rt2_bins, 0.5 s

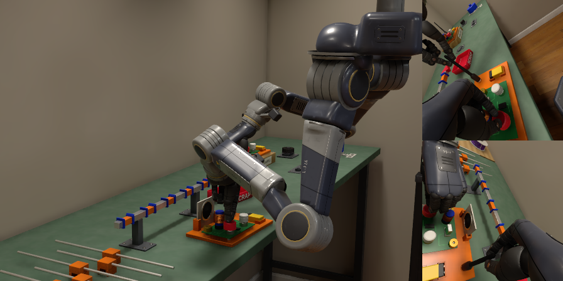R 438 -44 139, 0 0 -100, 70 71 0, 0, tips 13 38 124, 17 56 127, 6 44 70, -9 40 63, -22 40 57. L 367 114 67, 0 -1 -100, -19 98 -1, 0, tips 15 -37 124, 16 -56 125, 7 -44 74, -10 -41 66, -22 -39 60. Base. Camera -263 1385 533, 47 -86 -19, -88 -48 1

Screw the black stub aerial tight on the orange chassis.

0 128 128 128 128 128 128 255 119 130 128 135 126 128 128 128 128 128 128 128 128 128 128 128 128 128 128 128 128 239 128 128 128 128 128 128 128 128 128 128 128 128 128 128 128 128 128 128
